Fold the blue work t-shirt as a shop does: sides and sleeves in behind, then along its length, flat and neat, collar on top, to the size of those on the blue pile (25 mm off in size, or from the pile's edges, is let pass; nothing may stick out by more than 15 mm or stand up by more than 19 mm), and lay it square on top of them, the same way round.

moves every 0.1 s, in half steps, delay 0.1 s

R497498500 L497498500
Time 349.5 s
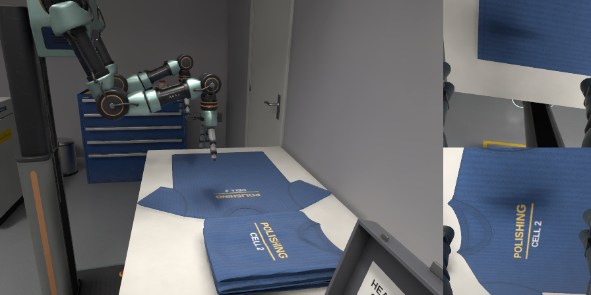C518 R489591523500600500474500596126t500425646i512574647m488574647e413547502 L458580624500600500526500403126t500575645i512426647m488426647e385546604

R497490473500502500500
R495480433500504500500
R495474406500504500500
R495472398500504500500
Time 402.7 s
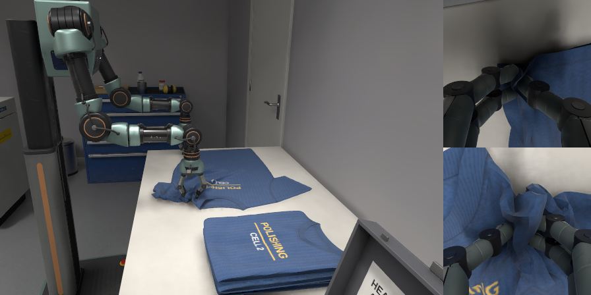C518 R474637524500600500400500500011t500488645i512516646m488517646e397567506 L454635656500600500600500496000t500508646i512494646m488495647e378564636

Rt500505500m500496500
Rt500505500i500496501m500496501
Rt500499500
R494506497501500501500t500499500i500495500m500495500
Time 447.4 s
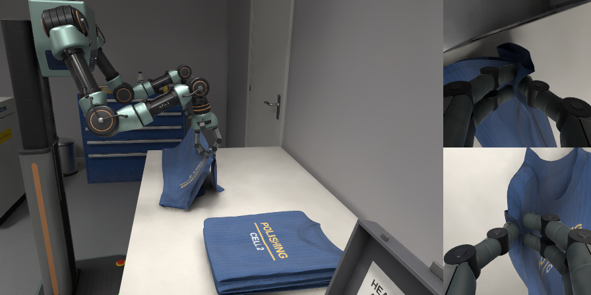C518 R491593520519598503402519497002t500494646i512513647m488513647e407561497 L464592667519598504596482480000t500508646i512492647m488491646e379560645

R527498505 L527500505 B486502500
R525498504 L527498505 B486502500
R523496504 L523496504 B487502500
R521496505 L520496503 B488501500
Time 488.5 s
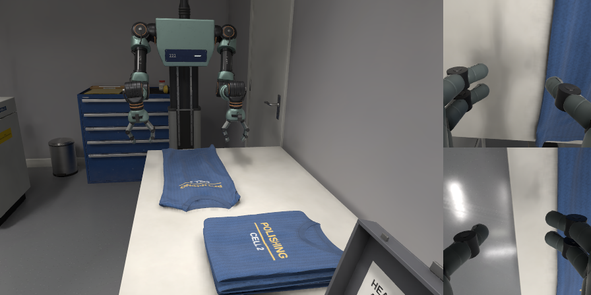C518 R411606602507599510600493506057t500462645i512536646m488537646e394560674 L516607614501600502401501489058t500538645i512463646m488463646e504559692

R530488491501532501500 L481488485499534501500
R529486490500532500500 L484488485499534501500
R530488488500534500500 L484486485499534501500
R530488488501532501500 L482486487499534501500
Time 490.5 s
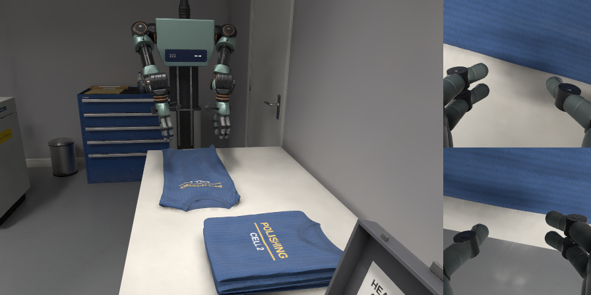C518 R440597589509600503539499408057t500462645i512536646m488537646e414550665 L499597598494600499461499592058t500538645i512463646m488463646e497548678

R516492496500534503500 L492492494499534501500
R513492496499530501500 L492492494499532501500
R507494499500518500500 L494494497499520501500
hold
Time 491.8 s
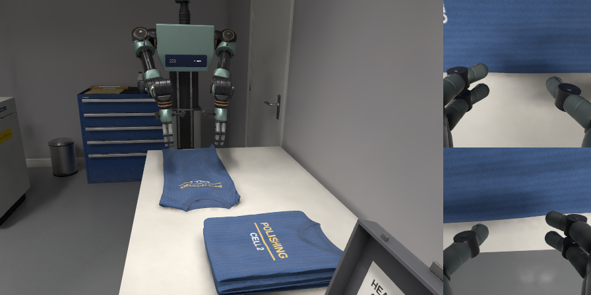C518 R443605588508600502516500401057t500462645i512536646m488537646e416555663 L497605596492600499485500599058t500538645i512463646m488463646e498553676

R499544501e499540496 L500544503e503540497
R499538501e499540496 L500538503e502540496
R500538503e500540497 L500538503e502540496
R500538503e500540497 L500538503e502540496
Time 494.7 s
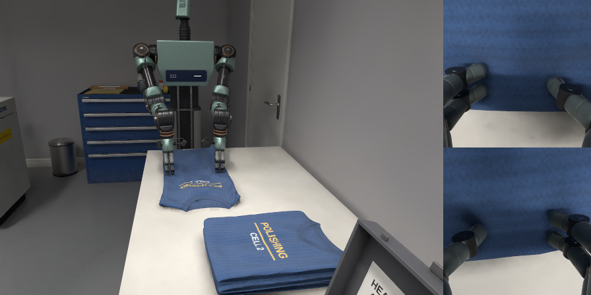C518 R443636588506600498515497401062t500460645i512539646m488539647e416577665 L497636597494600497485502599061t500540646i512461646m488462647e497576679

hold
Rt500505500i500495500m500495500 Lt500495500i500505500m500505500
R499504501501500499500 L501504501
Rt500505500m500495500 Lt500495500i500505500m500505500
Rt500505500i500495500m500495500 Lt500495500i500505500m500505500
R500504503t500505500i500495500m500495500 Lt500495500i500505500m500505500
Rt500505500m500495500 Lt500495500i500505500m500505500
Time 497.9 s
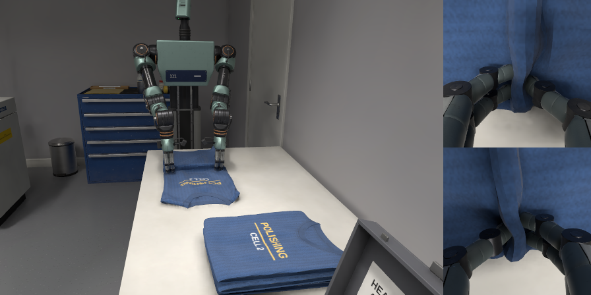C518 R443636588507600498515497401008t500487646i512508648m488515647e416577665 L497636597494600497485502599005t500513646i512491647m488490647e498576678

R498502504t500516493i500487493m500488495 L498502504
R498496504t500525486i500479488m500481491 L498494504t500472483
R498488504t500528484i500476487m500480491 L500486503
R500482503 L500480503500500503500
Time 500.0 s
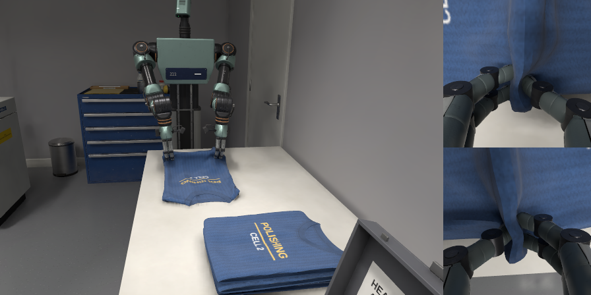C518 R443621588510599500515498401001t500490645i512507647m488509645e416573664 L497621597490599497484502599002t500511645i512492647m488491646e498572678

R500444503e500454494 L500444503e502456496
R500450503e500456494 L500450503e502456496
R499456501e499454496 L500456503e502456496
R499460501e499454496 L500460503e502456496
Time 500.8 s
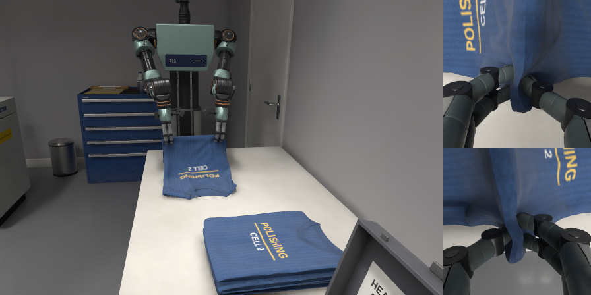C518 R443601588510599500515498401001t500490645i512507647m488509645e416555664 L497601597490599497484502599002t500511645i512492647m488491646e498554678

R500458503e499456496 L500458503e502456496
R500458503e499456496 L500458503e502456496
R500458503e499456496 L500458503e502458496
R500460503e499456496 L500460503e502456496
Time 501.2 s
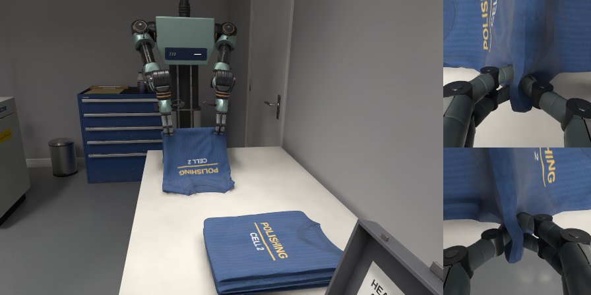C518 R443592588510599500515498401001t500490645i512507647m488509645e416546664 L497593597490599497484502599002t500511645i512492647m488491646e498545678

R500460503e499456496 L500460503e502456496
R500456503e499456496 L500456503e502456496
R500456503e500456494 L500456503e502456496
R500460503e499456496 L500460503e502456496
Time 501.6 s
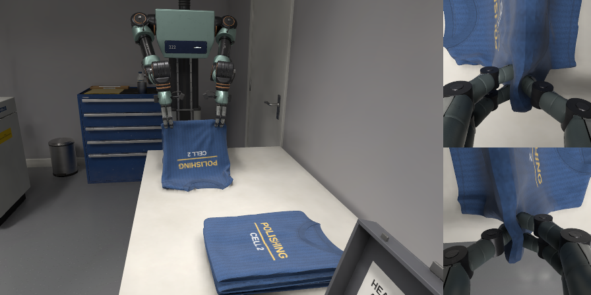C518 R443584587510599500515498401001t500490645i512507647m488509645e416537664 L497584597490599497484502599002t500511645i512492647m488491646e498536678

R500468503e499456496 L500468503e503458497
R499478501e497468494 L500478503e503468497
Re499486496 Le502484496
hold
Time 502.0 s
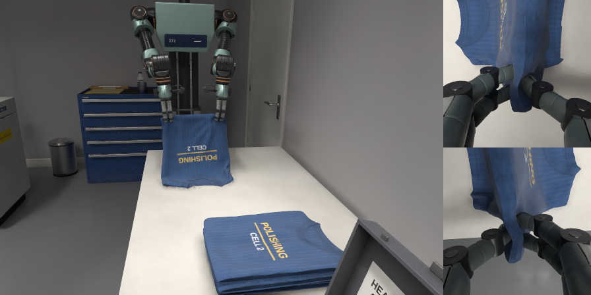C518 R443578587510599499515498401001t500490645i512507647m488509645e416529664 L497578597490599497484502599002t500511645i512492647m488491646e498528678

hold
R500496503
hold
hold
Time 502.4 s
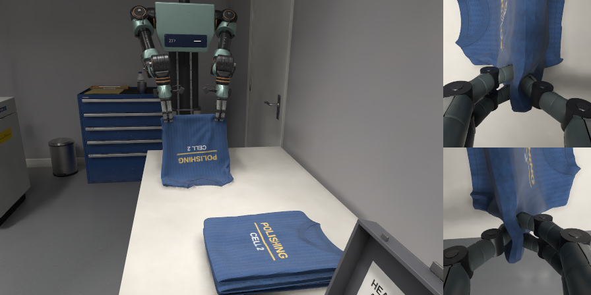C518 R443578587510599500515498401001t500490645i512507647m488509645e416529664 L497578597490599497484502599002t500511645i512492647m488491646e498528678

hold
hold
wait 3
R500480494496500498500 L500480494494502500500
R502462487492500497500 L502462487492502500500
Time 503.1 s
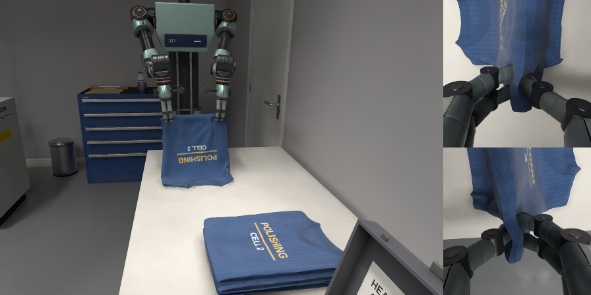C518 R444578587510599500515498401001t500490645i512507647m488509645e416529664 L497578597490599497484502599002t500511645i512492647m488491646e498528678

R502454484492498497500 L502456484490500501500
R502458484492498497500 L503456483490500501500
R502458482492500497500 L503458483490500501500
R502458482490500495500 L503458483492500500500
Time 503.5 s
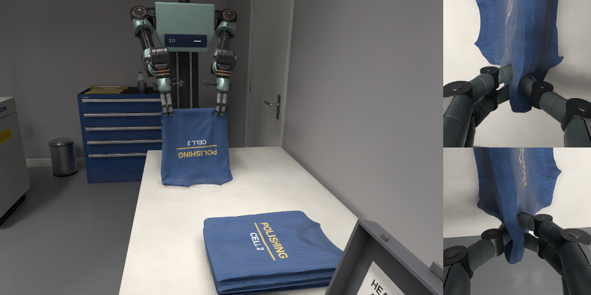C518 R444569583513599493516491402001t500490645i512507647m488509645e416528663 L498569592490599489485510598002t500511645i512492647m488491646e498527677

R502460484490500495500 L503460483492500500500
R502460484492500497500 L503458483490500501500
R502460484492500497500 L503462486490500501500
R502460484492500497500 L502462484490502501500
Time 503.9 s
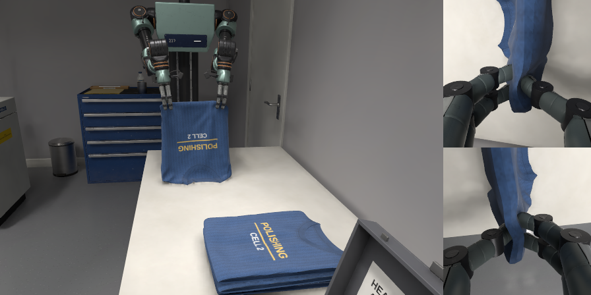C518 R445562579515598487515485402001t500490645i512507647m488510645e416527661 L498562588489598483485515598002t500511645i512492647m488491646e498526675

R502462484492500497500 L503462483490502501500
R502462482490500495500 L503460483490500501500
R502464482490500495500 L502464484490500501500
R502464484490500498500i500476487 L503464483490500501500
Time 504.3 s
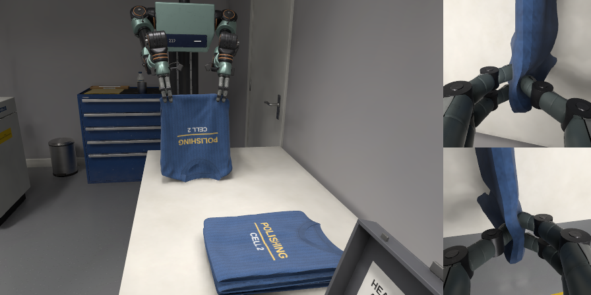C518 R445554575518596481515478404001t500490645i512507647m488510645e416525659 L499554584489596476485522596002t500511645i512492647m488491647e499524673

R502462484490498498500 L503462483490500498500
R503462483489498497500 L503462483490500498500
R501466483489500497500 L502466484489502500500
R501466483489500497500t500526485 L503466483489502500500
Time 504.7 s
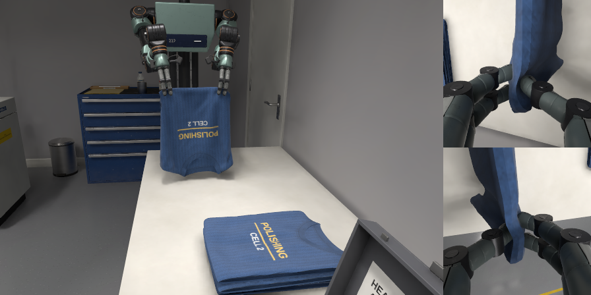C518 R446546570520594474515470406001t500490645i512507647m488510645e416523657 L500546579489594469485529594002t500511645i512492647m488491647e499521671

R503464483492500497500 L502466484490500501500
R503466483492500497500 L502466484490500501500
R503468483489500497500 L502466482489500500500
R503466483489500497500 L502466482489500500500t500473484
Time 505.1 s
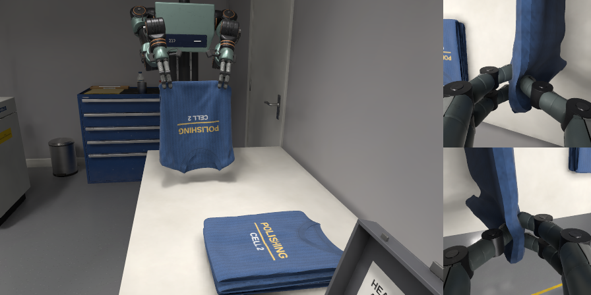C518 R447539565522591466514463408001t500490645i512507647m488510645e416520655 L501538574489591461486538592002t500511645i512492647m488491647e500519669

R502466484489498497500 L502466484489502500500
R500470486490498498500 L503470486490502498500
R500480492 L503480492494500500500
hold
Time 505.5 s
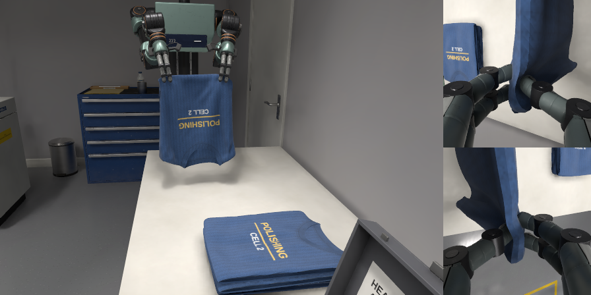C518 R447533561524588460514456411001t500490645i512507647m488510645e416518653 L501533570489588455487544589002t500511645i512492647m488491647e501517668

L500498503
hold
hold
hold
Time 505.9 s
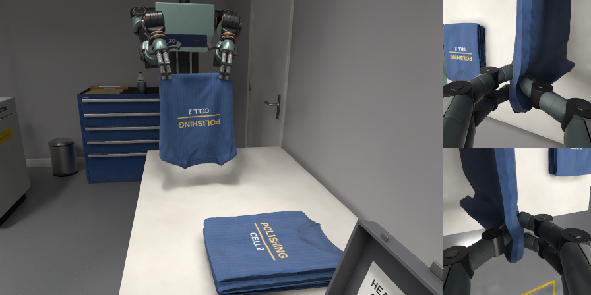C518 R448532560524588460514456411001t500490645i512507647m488510645e416518653 L501532570489588454486544589002t500511645i512492647m488491647e501517667

hold
L497496506
hold
hold
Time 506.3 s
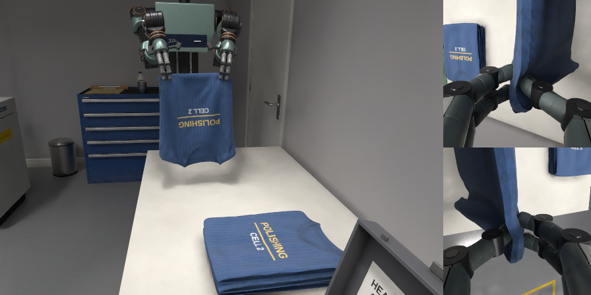C518 R447532561524588460514456411001t500490645i512507647m488510645e416518653 L501532570489588454486544589002t500511645i512492647m488491647e501517668

hold
hold
hold
hold
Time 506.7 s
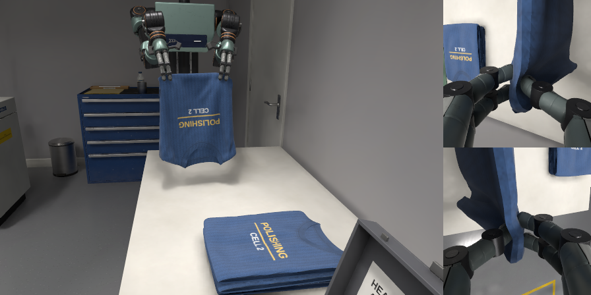C518 R447532561524588460514456411001t500490645i512507647m488510645e416518653 L501532570489588454486544589002t500511645i512492647m488491647e501517668

hold
hold
hold
hold
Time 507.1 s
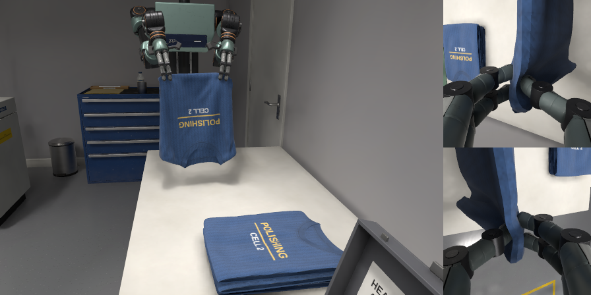C518 R447532561524588460514456411001t500490645i512507647m488510645e416518653 L501532570489588454486544589002t500511645i512492647m488491647e501517668

B499497503
B495490510
L498498504 B491481519
B487473527
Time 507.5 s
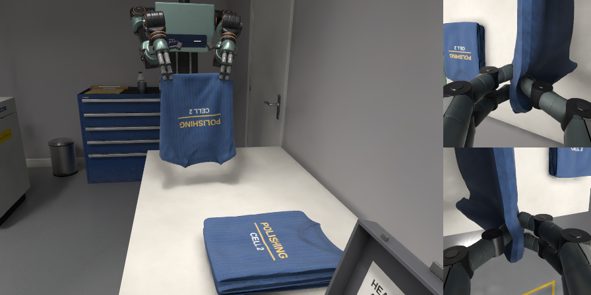C518 R449532561525588460515456412001t500490645i512507647m488510645e415518653 L502532571489588454485544588002t500511645i512492647m488491647e500517669

B484464535
B481457542
B479451548
B477447552
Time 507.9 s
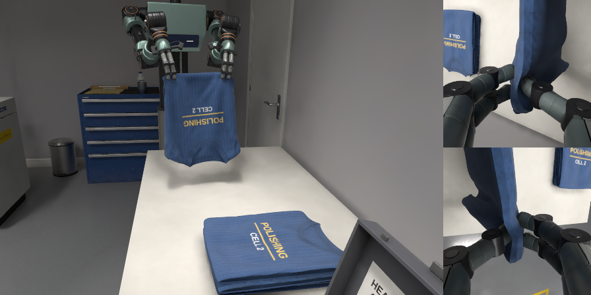C518 R451532566529588463524456414001t500490645i512507647m488510645e408518654 L503532582494588453476544586002t500510645i512492647m488491647e491517679

B476443557
B474439560
B474437562
B474437562
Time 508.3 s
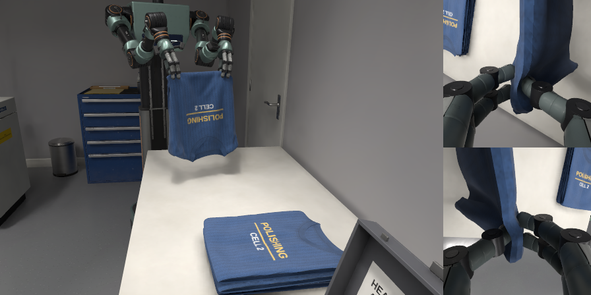C518 R454532575534588468538456419001t500490645i512507647m488510645e397518654 L502532599502588453462544581002t500510645i512492647m488491647e474517692

B474438561
B474440559
B476445555
B479450549
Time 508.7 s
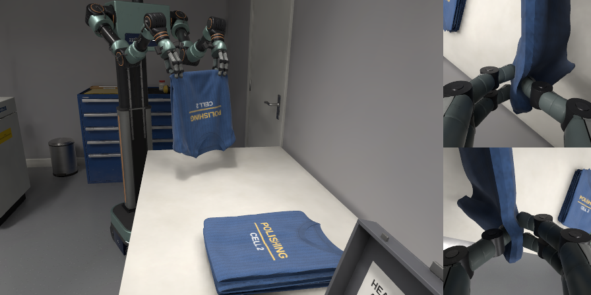C518 R454532584540588475553456427001t500490645i512507647m488510645e385518652 L498532617511588454448544573002t500510645i512492647m488491647e454517704

B481456543
B485465535
B488473528
B491481520
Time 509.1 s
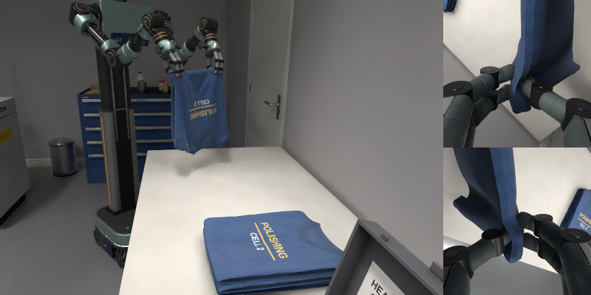C518 R454532591543588481562456435001t500490645i512507647m488510645e376518649 L492532629517588456439544565001t500510645i512492647m488491647e437517710

B494489511
B498495505
B501494506
B503486513
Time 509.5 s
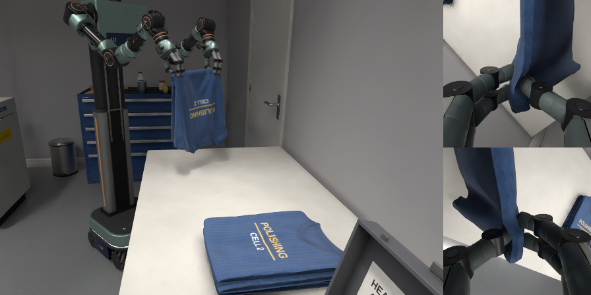C518 R454532593544588483564456438001t500490645i512507647m488510645e374518648 L491532633519588457436544563001t500510645i512492647m488491647e433517711

B504477521
B505469528
B506461534
B508454540
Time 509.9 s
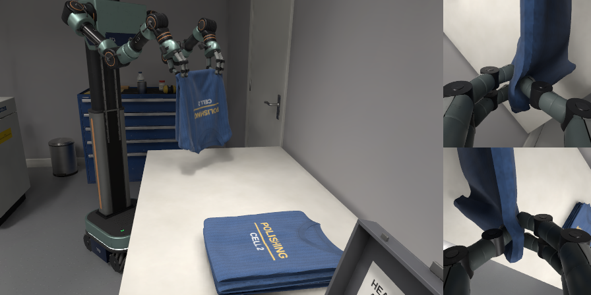C518 R459532593544588485568456442001t500490645i512507647m488510645e374518642 L493532635521588458432544559001t500510644i512492647m488491647e429517708

B509449546
B510444551
B511439556
B512437558
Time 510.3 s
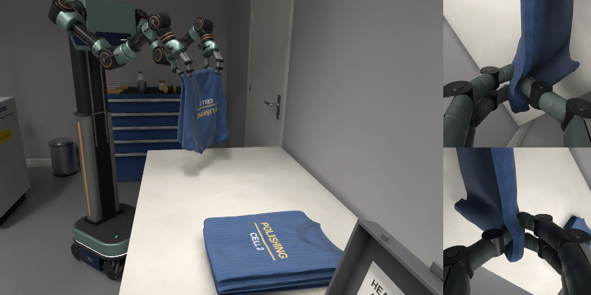C518 R466532590546588492576456453001t500490645i512507647m488509645e375518624 L493532637527588462424544547001t500510644i512492647m488491647e418517699

B513433561
B513432562
B514431563
B514431563
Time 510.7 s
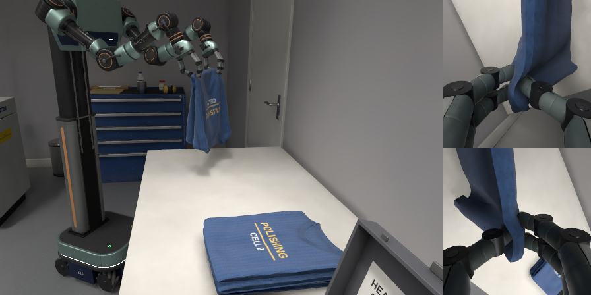C518 R474532589547588500583456466001t500490645i512507647m488509645e379518610 L494532640533588467417544534001t500510644i512492647m488491647e410517690

B513433561
B512436559
B512438557
B511441553
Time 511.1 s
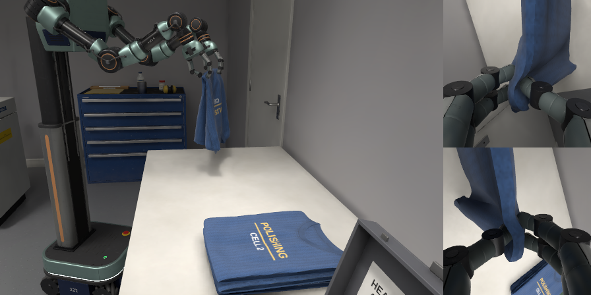C518 R484532589546588509588456482001t500490645i512507647m488509645e387518592 L494532642539588474412544518001t500510644i512492647m488491647e403517677

B510446549
B508452543
B507459537
B506466532
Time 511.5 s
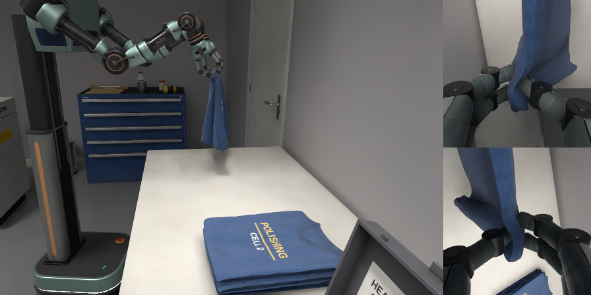C518 R493532590544588516590456497001t500490645i512507647m488509645e397518577 L494532645543588480410544504001t500510644i512493647m488491647e398517663

B504474524
B502482516
B502490510
B501496504
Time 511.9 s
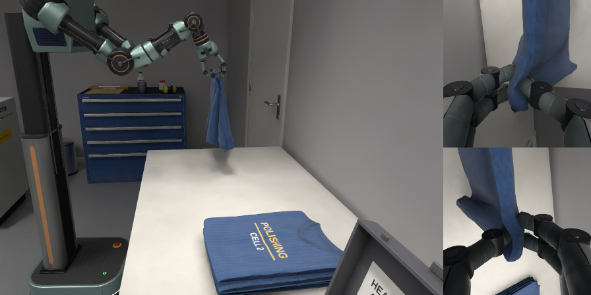C518 R496532592543588519590456502001t500490645i512507647m488509645e400518573 L494532646544588483410544498001t500510644i512493647m488491647e397517659

B501495500
B501490500
B502484502
B503479502
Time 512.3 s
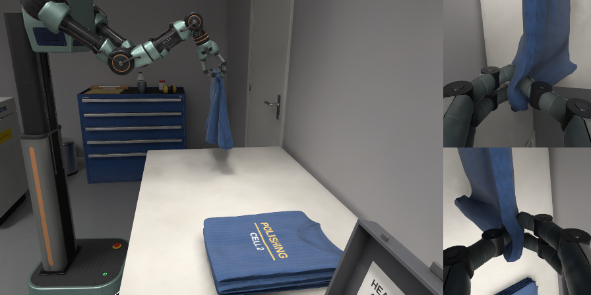C518 R497532592543588519590456503001t500490645i512507647m488509645e401518571 L494532647544588483410544497001t500510644i512493647m488491647e397517657

B504473502
B505467503
B506462503
B507458504
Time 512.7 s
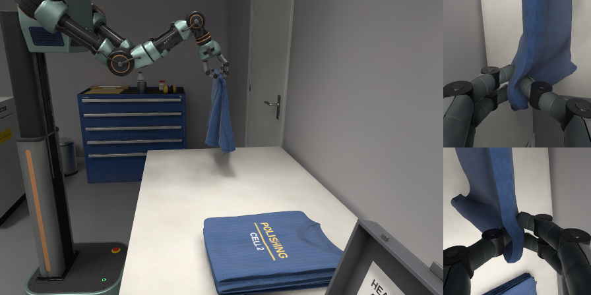C518 R500532579543588519590456504001t500490645i512507647m488509645e405518556 L496532634544588484410544496001t500510644i512493647m488491647e400517642

B507454504
B508449505
B508445505
B509441505
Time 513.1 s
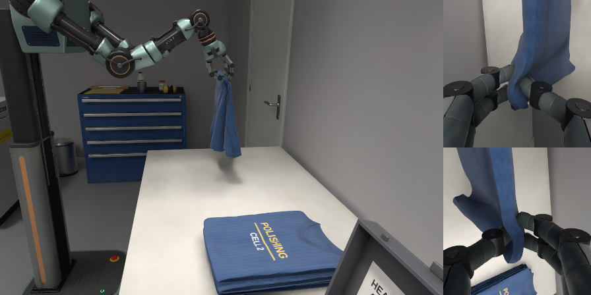C518 R504532564542588520590456505001t500490645i512507647m488509645e409518541 L500532618544588484410544495001t500510644i512493647m488491647e403517627

B509439505
B510435506
B511431507
B511431506
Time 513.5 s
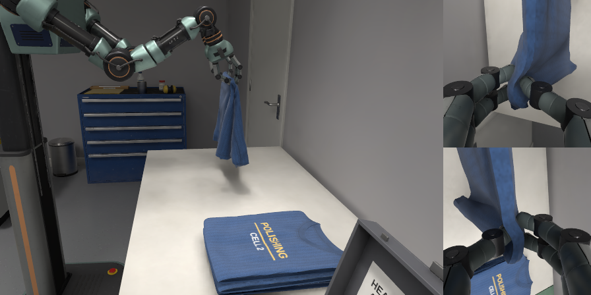C518 R510532540542588521589456507001t500490645i512507647m488509645e416518516 L505532594545588485411544494001t500510644i512493647m488491647e408517602

B511429506
B511428506
B511428507
B511427507
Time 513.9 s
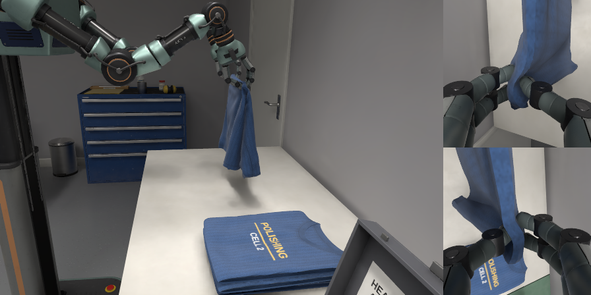C518 R519532513542588522589456508001t500490645i512507647m488509645e424518487 L513532567545588486411544492001t500510644i512493647m488491647e415517573

B511429506
B511429506
B511429507
B511432507
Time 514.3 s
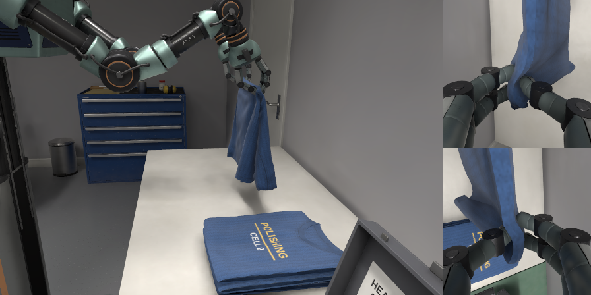C518 R527532485541588523589456510001t500490645i512507647m488509645e434518458 L520532539545588487411544490001t500510644i512493647m488491647e423517543

B511435506
B510437505
B509439505
B508445505
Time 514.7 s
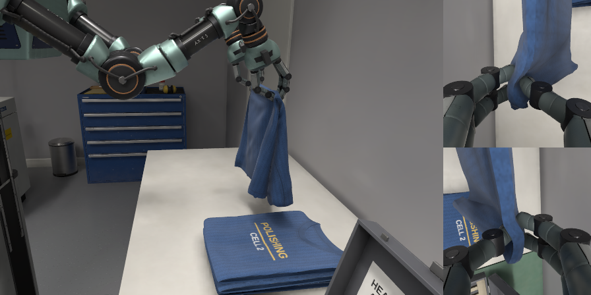C518 R536532460541588523589456512001t500490645i512507647m488509645e443518431 L528532514546588488411544489001t500510644i512493647m488491647e430517516

B508446505
B508451505
B507455504
B506462503
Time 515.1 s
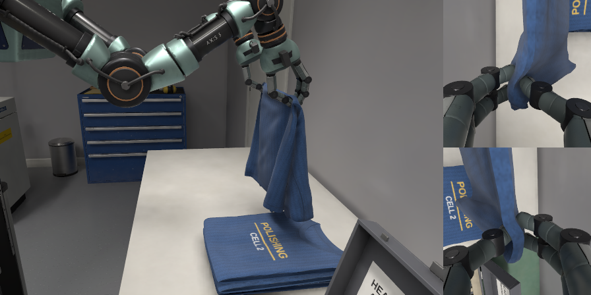C518 R543532440540588524589456513001t500490645i512507647m488509645e450518410 L534532494546588488411544487001t500510644i512493647m488491647e436517495

B505466503
B504471503
B503476502
B503482502
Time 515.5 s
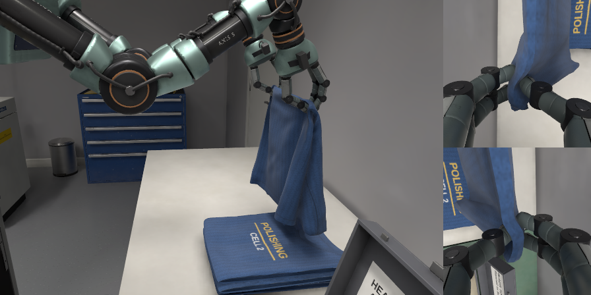C518 R548532427540588524589456514001t500490645i512507647m488509645e456518396 L539532480546588489411544487001t500510644i512493647m488491647e441517481

B502488501
B501494500
hold
hold
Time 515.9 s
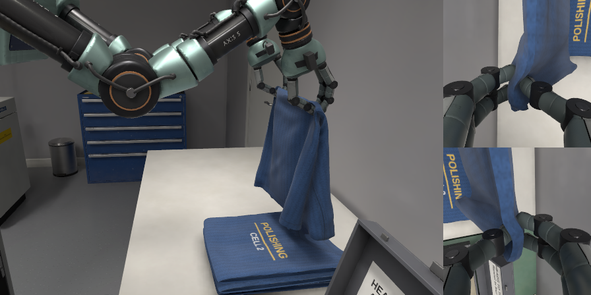C518 R550532422540588525589456514001t500490645i512507647m488509645e458518391 L541532475546588489411544486001t500510644i512493647m488491647e442517475

hold
hold
hold
hold
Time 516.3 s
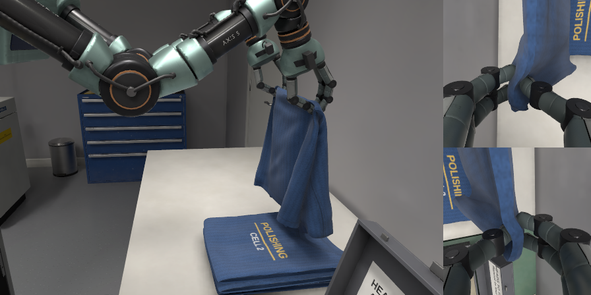C518 R550532423540588524589456514001t500490645i512507647m488509645e458518391 L540532476546588489411544486001t500510644i512493647m488491647e442517476

hold
hold
hold
hold
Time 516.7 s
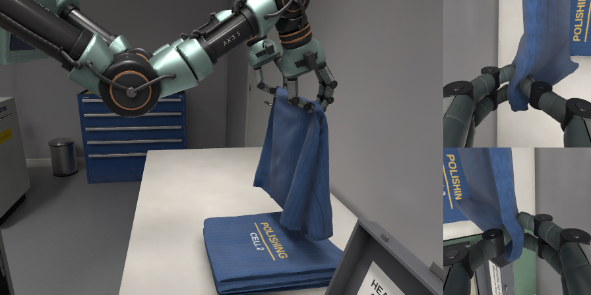C518 R550532422540588524589456514001t500490645i512507647m488509645e458518391 L540532476546588489411544486001t500510644i512493647m488491647e442517476

hold
hold
hold
hold
